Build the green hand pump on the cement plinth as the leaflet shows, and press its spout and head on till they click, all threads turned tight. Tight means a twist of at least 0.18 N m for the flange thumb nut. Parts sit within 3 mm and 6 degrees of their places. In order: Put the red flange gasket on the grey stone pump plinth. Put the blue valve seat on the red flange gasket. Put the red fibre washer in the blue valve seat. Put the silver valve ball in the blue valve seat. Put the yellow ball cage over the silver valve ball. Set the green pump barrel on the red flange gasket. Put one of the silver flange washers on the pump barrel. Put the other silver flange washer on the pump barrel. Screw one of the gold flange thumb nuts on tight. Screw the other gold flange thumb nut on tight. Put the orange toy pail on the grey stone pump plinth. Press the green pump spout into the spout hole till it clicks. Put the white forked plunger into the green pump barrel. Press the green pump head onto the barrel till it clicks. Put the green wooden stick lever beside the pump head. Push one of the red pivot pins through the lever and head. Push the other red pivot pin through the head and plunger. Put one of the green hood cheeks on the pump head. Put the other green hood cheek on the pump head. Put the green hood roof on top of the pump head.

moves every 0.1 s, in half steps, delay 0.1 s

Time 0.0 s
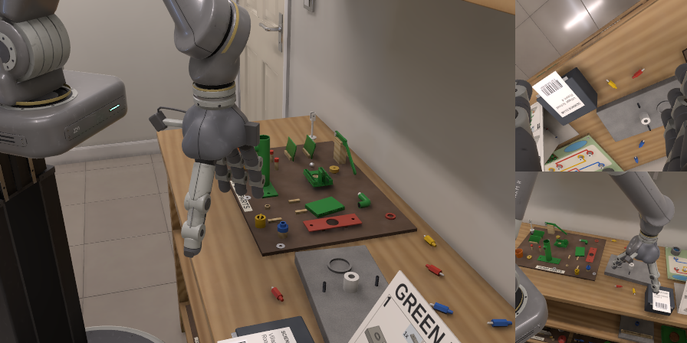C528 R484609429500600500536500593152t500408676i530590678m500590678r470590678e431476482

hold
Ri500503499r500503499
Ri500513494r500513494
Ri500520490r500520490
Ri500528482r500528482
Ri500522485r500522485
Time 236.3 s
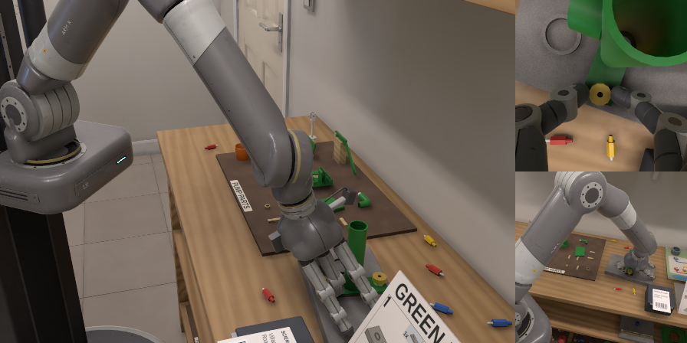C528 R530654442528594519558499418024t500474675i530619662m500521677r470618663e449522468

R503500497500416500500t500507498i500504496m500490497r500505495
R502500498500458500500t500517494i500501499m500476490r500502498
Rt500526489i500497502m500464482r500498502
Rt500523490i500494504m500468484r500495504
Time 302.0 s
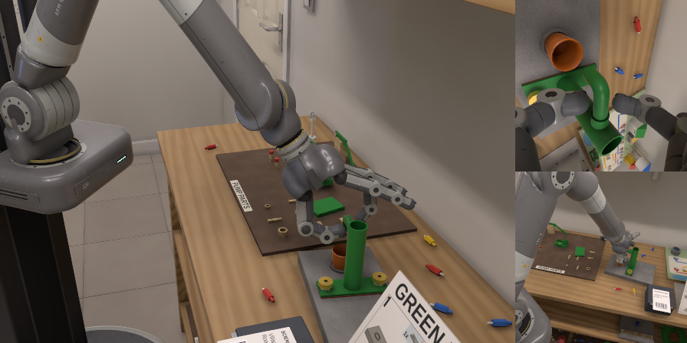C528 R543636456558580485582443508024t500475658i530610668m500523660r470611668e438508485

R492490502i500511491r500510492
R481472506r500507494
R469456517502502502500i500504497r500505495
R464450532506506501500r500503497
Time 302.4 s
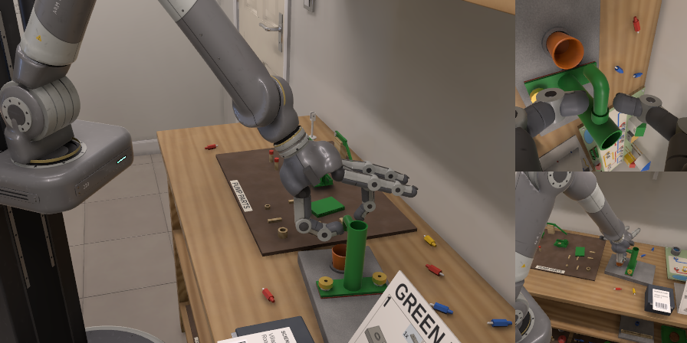C528 R540632457558580485582443508025t500475658i530622658m500523660r470622660e432505488

R469456554510510500500i500502499r500504497
R477466575515514501500r500503497
R485478591519516502500r500504497e470486552
R493490600519518502500e480492541
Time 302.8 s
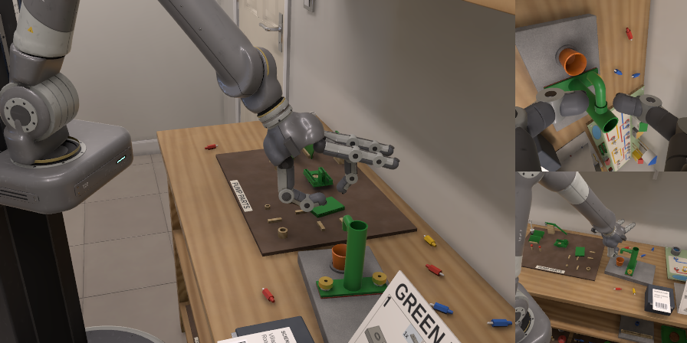C528 R534623470556582487582443495025t500475658i530625656m500523660r470623658e423500499

R497496601517518502500e488496537
R501500608517518502500e495498534
R502504612519520502500e500500529
R504504614521520502500e504502530
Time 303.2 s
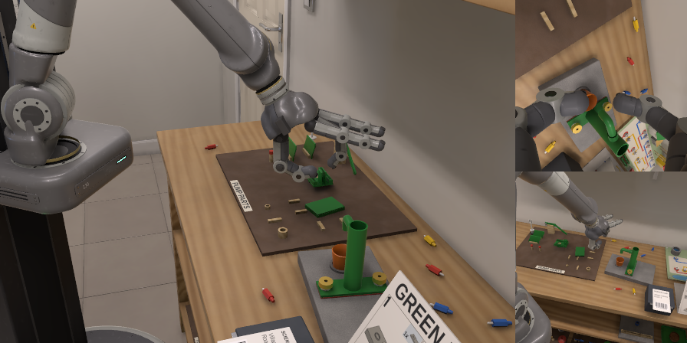C528 R533622493554584491581446477025t500475658i530625657m500523660r470624658e421500506

R506506620521522502500e506504536
R503506624521522502500
R503506626521522502500
R503504628521522504500
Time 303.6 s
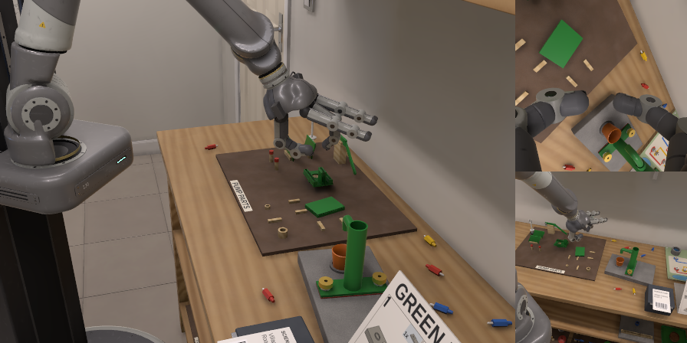C528 R533624520551586495576452456025t500475658i530625657m500523660r470624658e423501515

R504506630521522504500
R504506632521522504500
R502506631521522504500
R503506628521524504500
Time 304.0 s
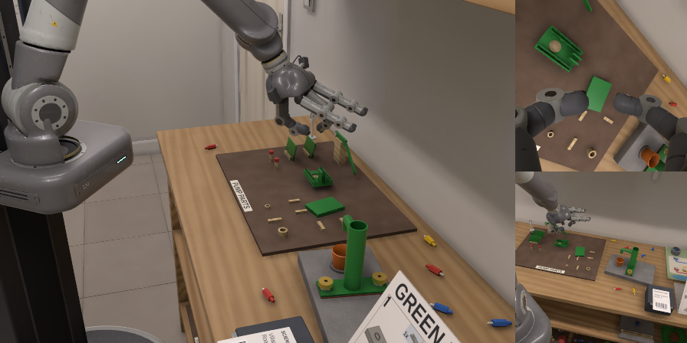C528 R534625549548588500567463436025t500475658i530625657m500523660r470624658e426505527

R503506628519522504500
R504506630520522506500t500499500m500501500
R503506628520522506500
R504506624519522504500
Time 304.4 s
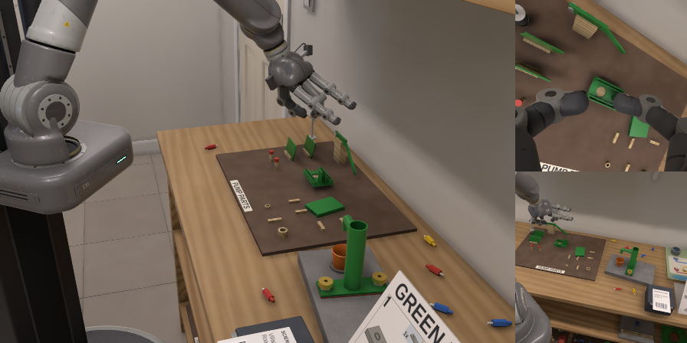C528 R534626578545589504555476420025t500475658i530625657m500523660r470624658e429511540

R505506618519522504500
R507510605520522506500
R509516586517518504500
R510522565513514503500
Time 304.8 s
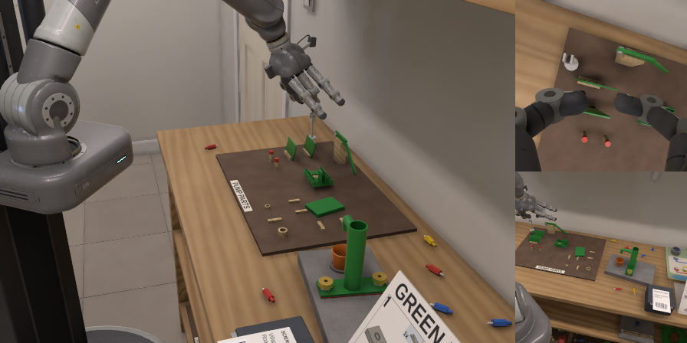C528 R535628602542590509541490409026t500474658i530625657m500524660r470624658e433519551

R511524543
R511522522
R506512507
R500502502502500500500
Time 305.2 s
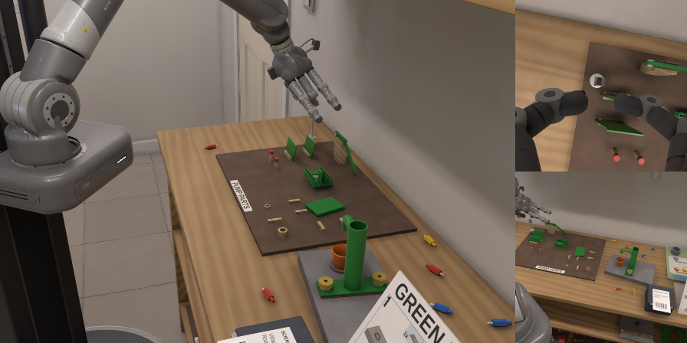C528 R537633611541591510537494407026t500474658i530625657m500524660r470624658e436524556

hold
R500500498
hold
hold
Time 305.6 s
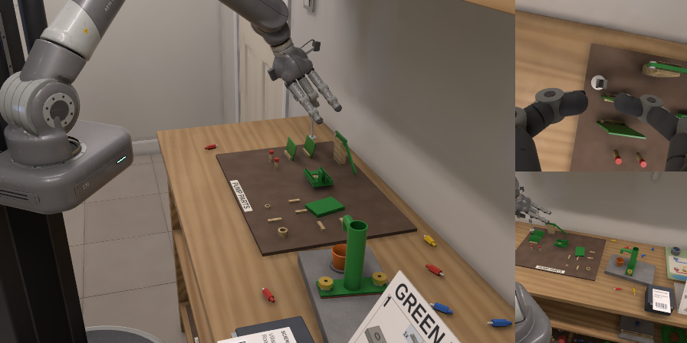C528 R537634611541590511537495407026t500474658i530625657m500524660r470624658e436524556

R502498498
R501498496
hold
hold
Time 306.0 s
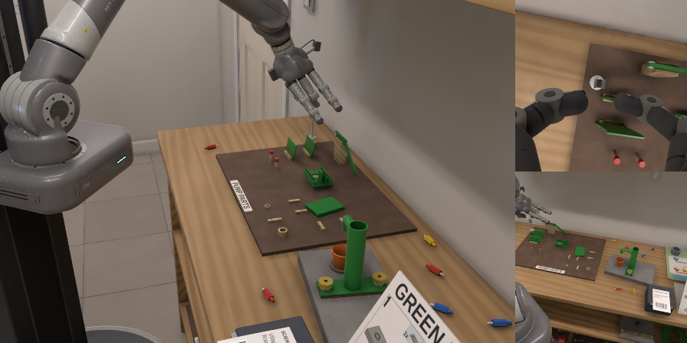C528 R537633610541590511537495407026t500474658i530625657m500524660r470624658e436523555

hold
R505516505500506500500
R512534508500512500500
R516544507500510500500
R517540504
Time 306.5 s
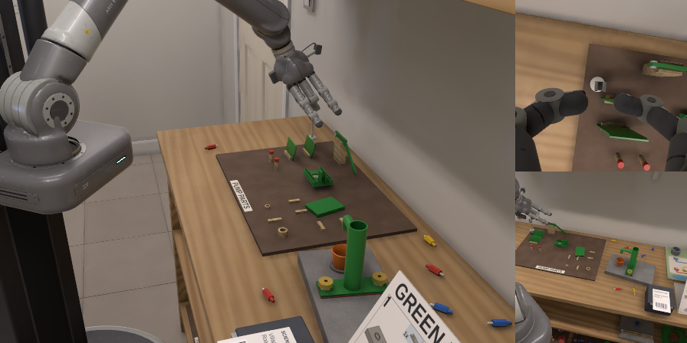C528 R539638612541591509532495405026t500474658i530625657m500524660r470624658e438528560

R515530501
R511520502t500505500m500495500
R504512501
Rt500505500m500495500
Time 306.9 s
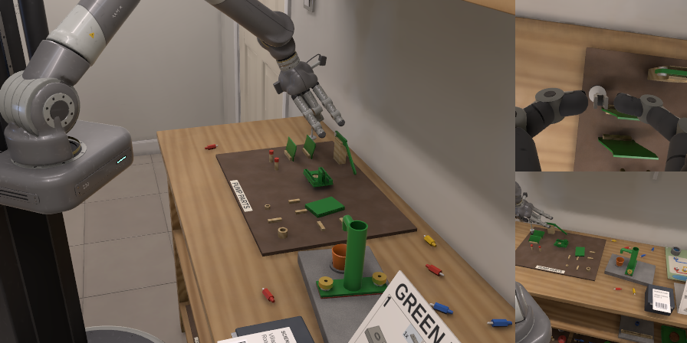C528 R542644612542591509531495405023t500476658i530625657m500522660r470624658e441532561

Rt500504500m500495500
Rm500495500
Rt500503500m500495500
Rt500503500m500495500
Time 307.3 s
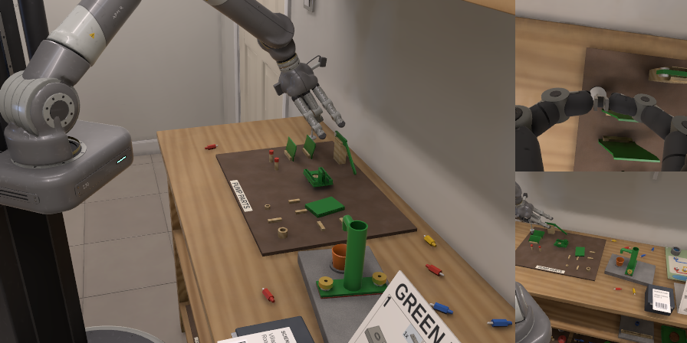C528 R542645612542590509531495405013t500480658i530625657m500516660r470624658e441532561

Rt500500499m500498499
Rt500501498i500498502m500496497r500499501
Rt500503497i500494505m500493495r500495504
R500498500i500491508r500491508
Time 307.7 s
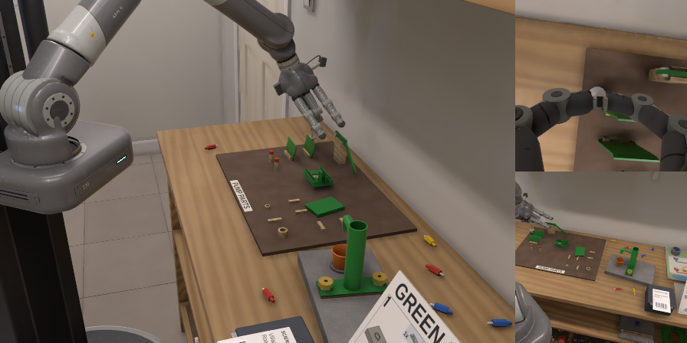C528 R542645612542590509531495405011t500480657i530624658m500514660r470623658e441532561

R500492500t500505498i500492507m500493497r500491507
R500488500i500492506r500492506
R500484498i500492506r500492506
R500482498i500493505r500492505
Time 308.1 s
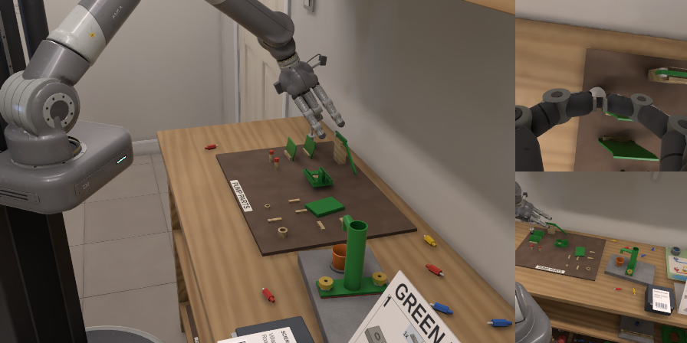C528 R542643612542590509531495405009t500481657i530613667m500514660r470613666e440531561

Rr500492505
R500496500r500496503
Rr500495503
hold
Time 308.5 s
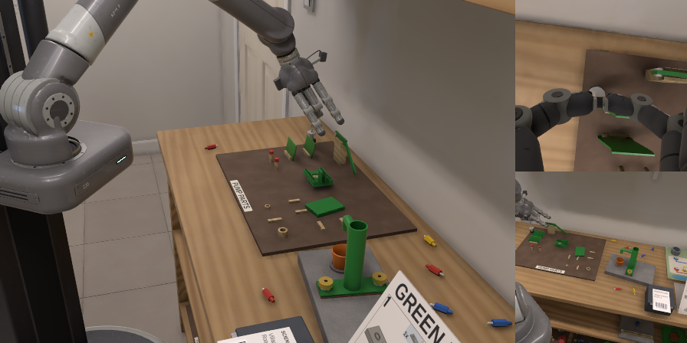C528 R542641612542590509531495405009t500481657i530606671m500514660r470606671e440530560

R500496498r500501499
R506482490498496500500
R514464479496490499500
R515452454494484499500
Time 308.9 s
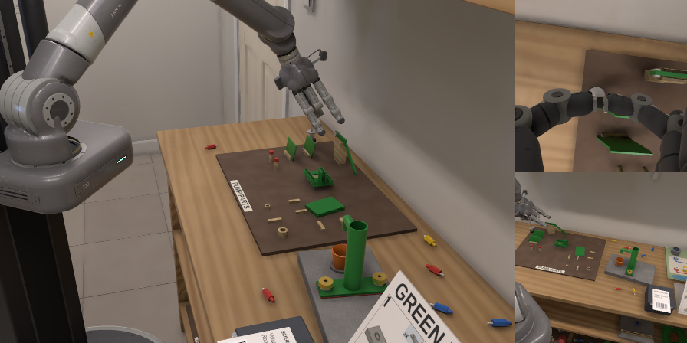C528 R543638611542591509533494406009t500481657i530606671m500514660r470601674e440528558

R509450430490478500500
R506454405487476499500
R502460387487474497500
R496466378485474495500
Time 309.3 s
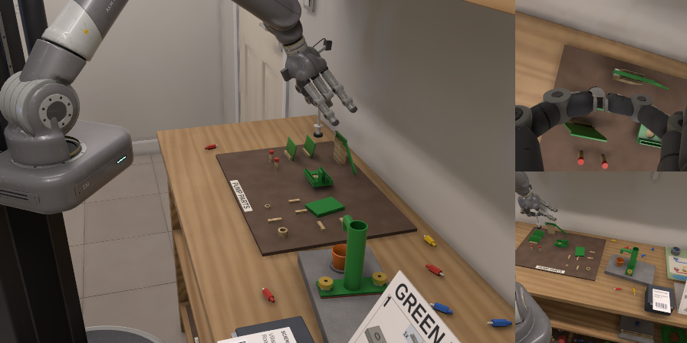C528 R545628594542590508548486414009t500481657i530606671m500514660r470603674e439518544

R493472375483476496500
R493474375483476498500
R495474374483476498500
R495474372485476497500
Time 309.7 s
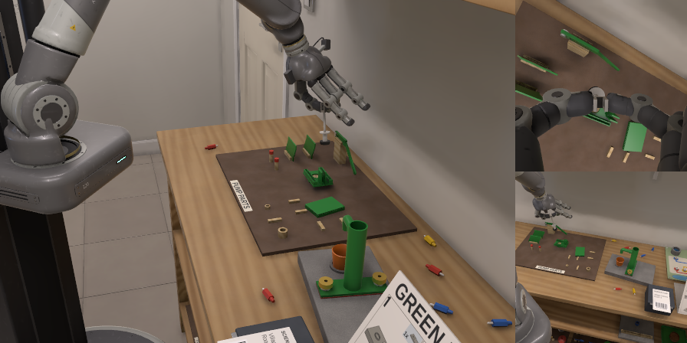C528 R544622566544590506563474427009t500481657i530606671m500514660r470603674e434509529

R493474375485476499500
R493472375486476501500
R495474374488474503500
R496474376491474506500
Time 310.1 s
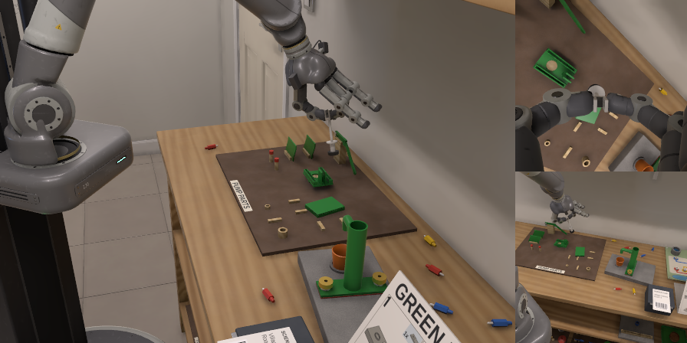C528 R543616538544590505575466444009t500481657i530606672m500514660r470603674e429503514

R496474378493474508500
R496474380498472509500
R496474378500472510500
R497474376503472512500
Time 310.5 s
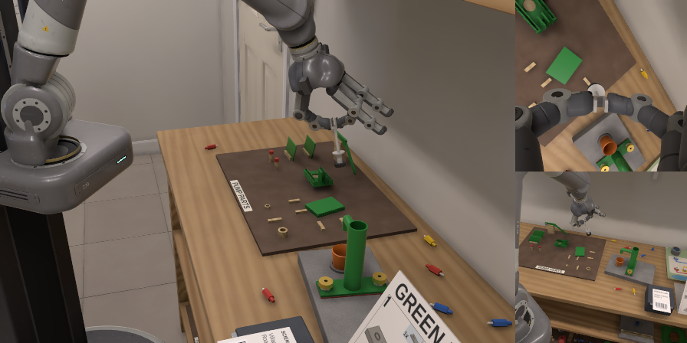C528 R542610512538592510587469462009t500481657i530606672m500514660r470603674e428502502

R497474374505470513500
R497474372507468515500
R496474370509468514500
R499476371511468514500
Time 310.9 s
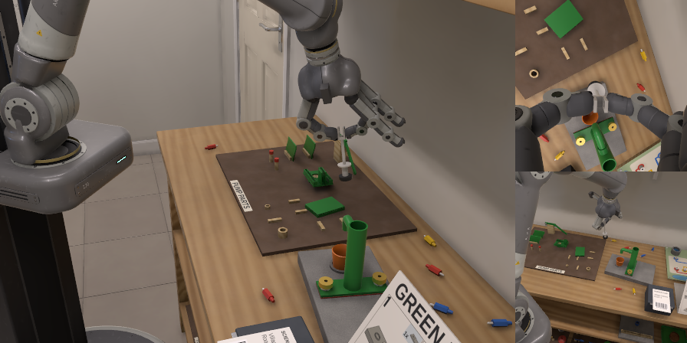C528 R541604484525594522596479482009t500481657i530606672m500514660r470603674e435506489

R497478376513466514500
R500482385513468514500
R500488398513470512500
R503498418512472508500
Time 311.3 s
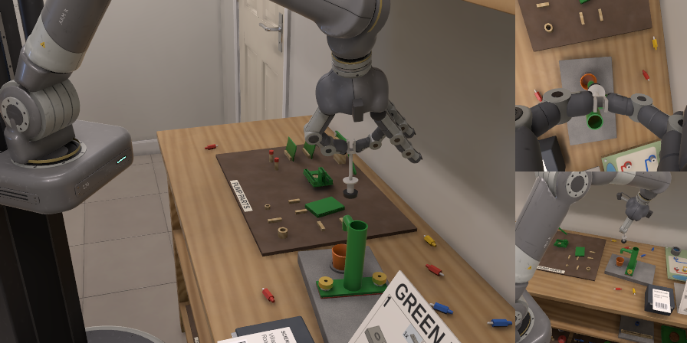C528 R541599458509593535599489504009t500481657i530606672m500514660r470603674e448519473

R504508434511478506500
R508520459508488507500
R511528483503494505500
R508520498
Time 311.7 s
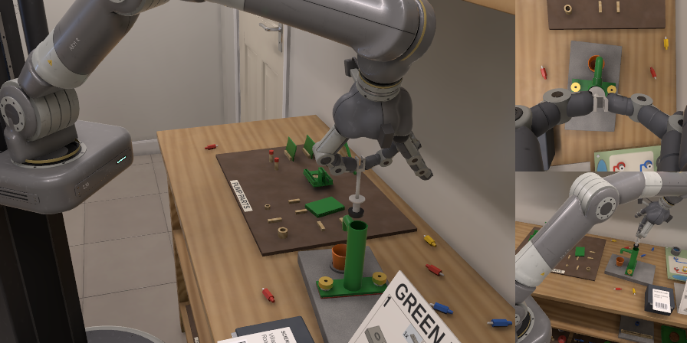C528 R542602445499591543598493517009t500481657i530606672m500514660r470603674e456531463

R502508502
hold
hold
hold
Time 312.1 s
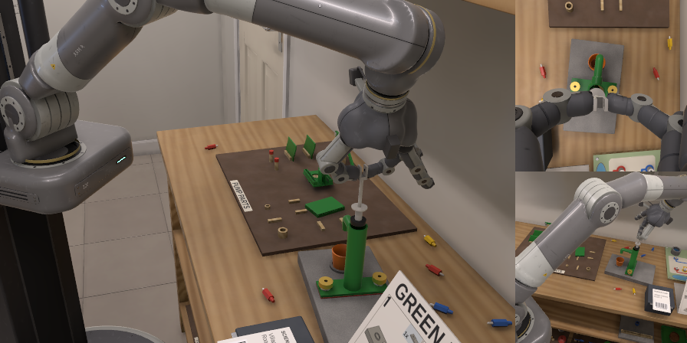C528 R542603445499591542598493518009t500481657i530606672m500514660r470603674e457531463

hold
hold
R500500502
hold
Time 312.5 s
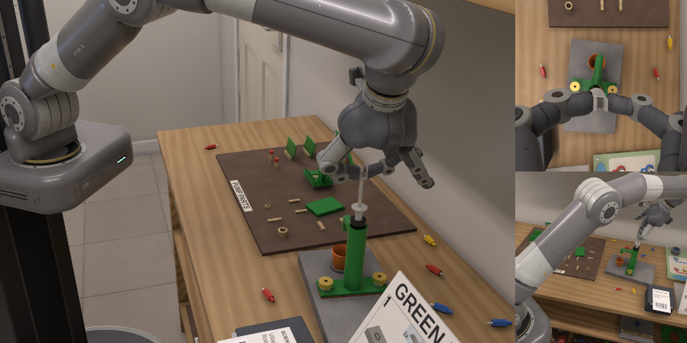C528 R542603446499591542598493518009t500481657i530606672m500514660r470603674e457531463

hold
hold
R500504500502500500500
R502508498502500498500
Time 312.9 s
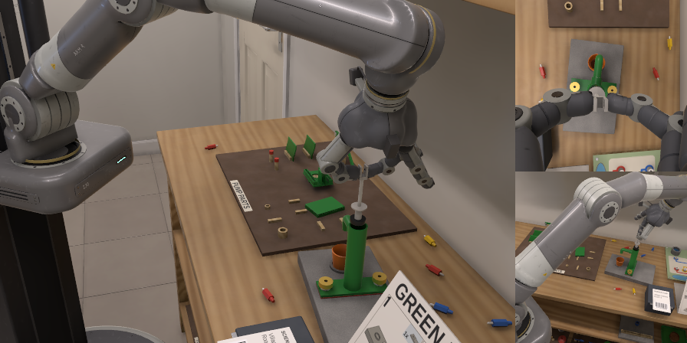C528 R542603446499591542598493518009t500481657i530606672m500514660r470603674e457532463

R502510498
R500508500
R500508502
R500508500
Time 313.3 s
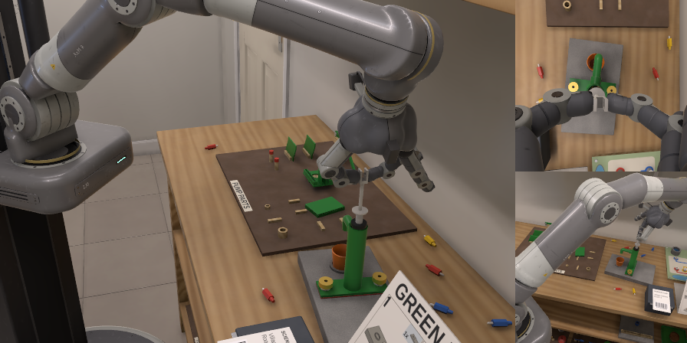C528 R543606446499590543598492518009t500481657i530606672m500514660r470603674e457532463

hold
hold
hold
R500500500500506500500
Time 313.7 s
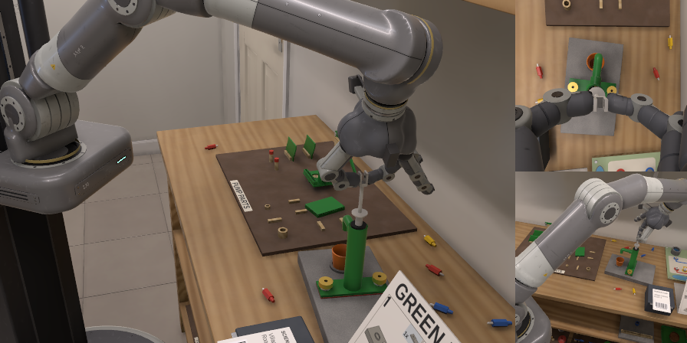C528 R543606446500590543598492518009t500481657i530606672m500514660r470603674e457532463

R500504500500510500500
R498510500500508500500
R500516500
R500524500
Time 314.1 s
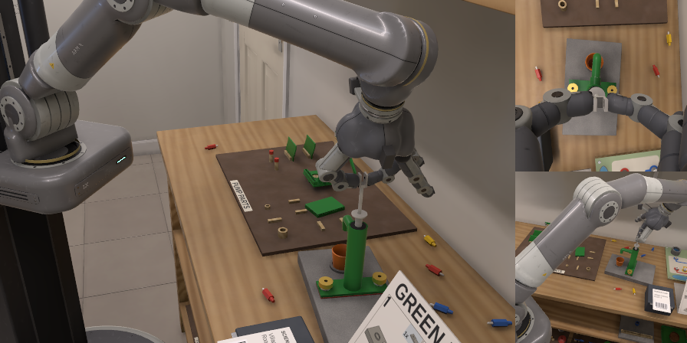C528 R543608446502590543599492512009t500481657i530606672m500514660r470603674e456531463

R500528500
R500522500t500503499m500492496
R500516500
R500508500
